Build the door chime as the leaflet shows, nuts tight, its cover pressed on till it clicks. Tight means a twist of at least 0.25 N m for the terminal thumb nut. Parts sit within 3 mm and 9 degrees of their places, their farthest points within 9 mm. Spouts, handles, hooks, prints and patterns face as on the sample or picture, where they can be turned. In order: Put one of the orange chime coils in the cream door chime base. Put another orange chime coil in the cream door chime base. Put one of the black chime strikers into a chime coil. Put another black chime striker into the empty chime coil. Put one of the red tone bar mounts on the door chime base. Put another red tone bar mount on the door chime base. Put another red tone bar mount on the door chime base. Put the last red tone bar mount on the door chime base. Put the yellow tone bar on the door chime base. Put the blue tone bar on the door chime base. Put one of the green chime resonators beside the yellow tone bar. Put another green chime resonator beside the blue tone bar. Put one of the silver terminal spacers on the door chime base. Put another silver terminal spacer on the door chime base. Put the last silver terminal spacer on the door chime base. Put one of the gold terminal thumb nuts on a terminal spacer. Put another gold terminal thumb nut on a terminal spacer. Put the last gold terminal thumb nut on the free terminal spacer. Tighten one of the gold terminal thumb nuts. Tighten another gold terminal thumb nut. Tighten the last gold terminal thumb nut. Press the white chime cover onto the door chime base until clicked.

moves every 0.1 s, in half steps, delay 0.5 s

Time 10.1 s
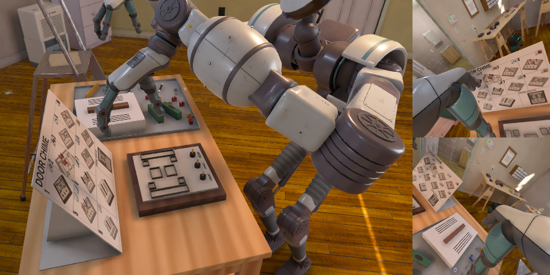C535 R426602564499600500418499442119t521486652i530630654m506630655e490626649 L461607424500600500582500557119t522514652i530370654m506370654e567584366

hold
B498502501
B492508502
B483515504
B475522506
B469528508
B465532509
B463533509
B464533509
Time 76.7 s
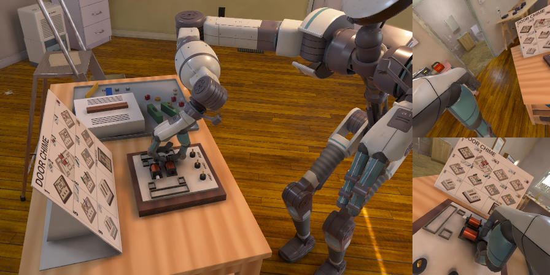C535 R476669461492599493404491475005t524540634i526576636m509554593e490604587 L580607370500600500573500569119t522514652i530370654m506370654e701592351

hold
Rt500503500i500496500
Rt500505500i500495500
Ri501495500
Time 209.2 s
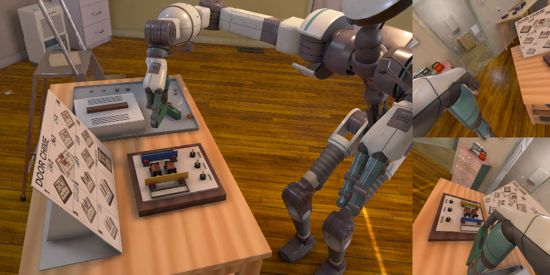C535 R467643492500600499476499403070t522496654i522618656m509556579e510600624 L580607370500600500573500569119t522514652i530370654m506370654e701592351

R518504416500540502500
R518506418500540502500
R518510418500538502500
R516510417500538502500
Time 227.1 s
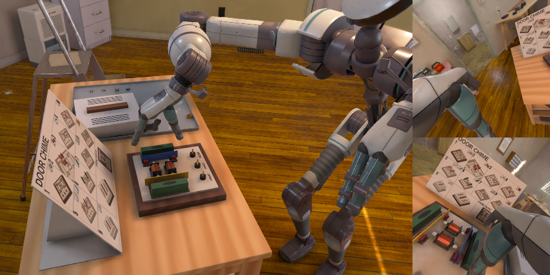C535 R468654470497600500405498469085t521486652i522629653m509554593e493605595 L580607370500600500573500569119t522514652i530370654m506370654e701592351

R461486600500502498500t499510500i499490500
R459492604t499510500i499489500
R459494602t500510497i500489497
R459496604500502500500t501510491i501489491
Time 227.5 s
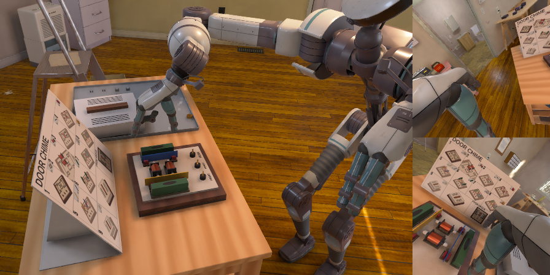C535 R464649478497600500405497469071t522496654i522621655m509554593e496602601 L580607370500600500573500569119t522514652i530370654m506370654e701592351

R461498604t502510486i502490486
R461504604t503509483i503491484
R459504604500502500500t502507488i503491489
R459506604t501508493i502491494
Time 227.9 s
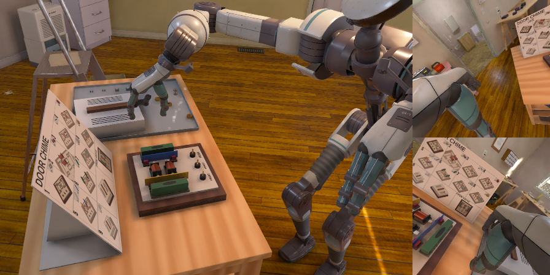C535 R456647499498600500405498470052t521509653i521608655m509554593e506601619 L580607370500600500573500569119t522514652i530370654m506370654e701592351

R459510604t500508498i501491499
R459512602500502500500t499509499i500495500
R461516602t500506500i500496500
R461518602t500498499i500496499e546502536
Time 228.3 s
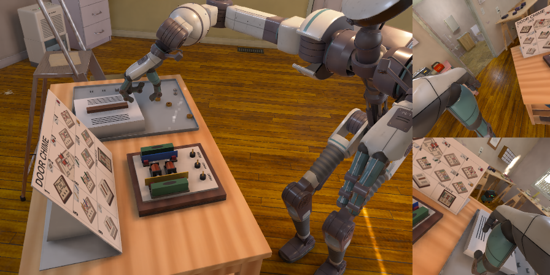C535 R448647521498600500404498471031t524522637i524593638m509554593e519600634 L580607370500600500573500569119t522514652i530370654m506370654e701592351

R461524602500502500500t501503498i502489496m500500497e543506529
R460530600t500499500i500499500m500501500e537502525
R464542596t500503501i500503501m500500501e532496520
R468552581i499506502e524496515
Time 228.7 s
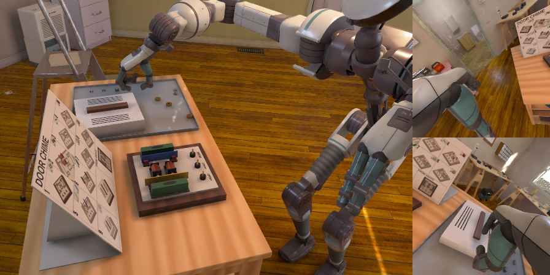C535 R439649543498600500404498472017t524532633i525584635m509554593e531598645 L580607370500600500573500569119t522514652i530370654m506370654e701592351

R476562562500502500500e513498508
R486562535e504502502
R494554513
R500532500
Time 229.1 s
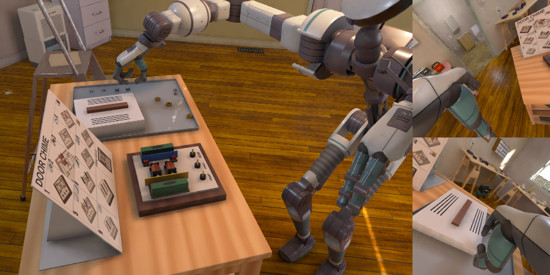C535 R431655564499600500404499473013t524533633i526578634m509555592e540598651 L580607370500600500573500569119t522514652i530370654m506370654e701592351

hold
hold
hold
R501510492
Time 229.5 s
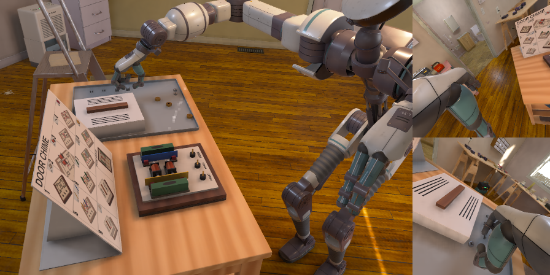C535 R426667575499600500404499473013t524534634i526582635m509554593e543597653 L580606370500600500573500569119t522514652i530370654m506370654e701592351

R504522484
R506528483
R504526484
R501520490
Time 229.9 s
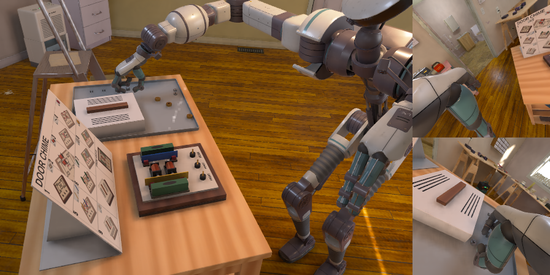C535 R426670575499600500404499473013t524534634i526582635m509554593e542597653 L580607370500600500573500569119t522514652i530370654m506370654e701592351

R500518496
R502516500500500498500
R502514500
R500508500
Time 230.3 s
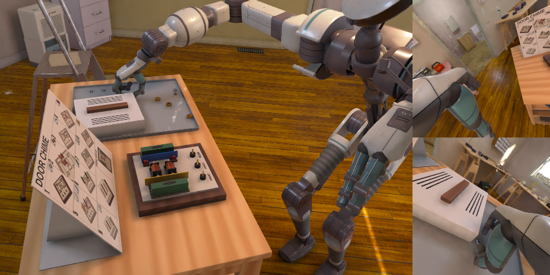C535 R427674573499600500404499474013t524534634i526582635m509554593e541598652 L580607370500600500573500569119t522514652i530370654m506370654e701592351

hold
hold
R500500500t500504500i500497501
Rt500506500i501496501
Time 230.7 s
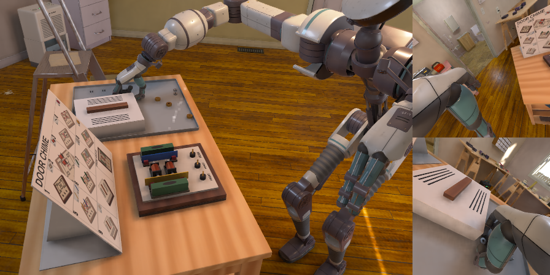C535 R428678572500600500404500473013t524534634i526582635m509554593e540598651 L580607370500600500573500569119t522514652i530370654m506370654e701592351

R500500500i501495500
Ri501495500
Ri500495500
Ri500495500
Rt499502499i500495500
Rt500504499i501495500
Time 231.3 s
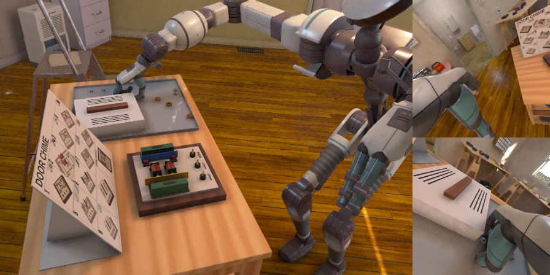C535 R427678572500600500404500473009t524537634i526580635m509554593e540598651 L580607370500600500573500569119t522514652i530370654m506370654e701592351

R500500500t500500499i500499499
Rt501502499i501498498m500500498
Rt501504498i501496497m500499496
Rt501505498
